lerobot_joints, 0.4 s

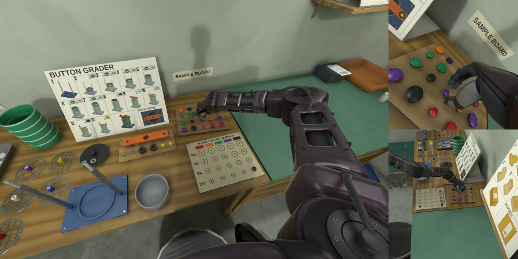R joints 78 48 -104 84 48 -43 63, 595 -238 38, 0 0 -100, 100 -4 0, 24, tips 13 21 104, 20 57 106, 5 57 105, -8 34 55, -18 33 50. Torso joints 667. Base. Head -20 51. Camera 123 -29 583, 59 -21 -78, -34 -94 0
{"j1.pos": 78.0, "j2.pos": 47.6, "j3.pos": -104.2, "j4.pos": 83.9, "j5.pos": 47.8, "j6.pos": -42.5, "j7.pos": 63.0, "grip.pos": 29, "thumb_x.pos": 12.5, "thumb_y.pos": 21.2, "thumb_z.pos": 104.4, "index_x.pos": 20.3, "index_y.pos": 57.4, "index_z.pos": 105.6, "middle_x.pos": 4.8, "middle_y.pos": 57.3, "middle_z.pos": 104.9, "ring_x.pos": -8.1, "ring_y.pos": 33.6, "ring_z.pos": 55.1, "little_x.pos": -18.2, "little_y.pos": 33.2, "little_z.pos": 49.7, "t1.pos": 667.1, "forward.pos": 0.0, "left.pos": 0.0, "turn_left.pos": 0.0, "pan.pos": -20.1, "tilt.pos": 51.0}

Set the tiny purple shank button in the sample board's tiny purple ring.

{"j1.pos": 76.0, "j2.pos": 46.8, "j3.pos": -104.0, "j4.pos": 81.9, "j5.pos": 46.4, "j6.pos": -40.9, "j7.pos": 63.6, "grip.pos": 12, "thumb_x.pos": 12.6, "thumb_y.pos": 28.3, "thumb_z.pos": 104.4, "index_x.pos": 20.4, "index_y.pos": 47.5, "index_z.pos": 104.7, "middle_x.pos": 5.5, "middle_y.pos": 49.6, "middle_z.pos": 105.0, "ring_x.pos": -8.1, "ring_y.pos": 33.5, "ring_z.pos": 55.1, "little_x.pos": -17.9, "little_y.pos": 33.1, "little_z.pos": 49.1, "t1.pos": 667.2, "forward.pos": 0.0, "left.pos": 0.0, "turn_left.pos": 0.0, "pan.pos": -19.9, "tilt.pos": 51.0}
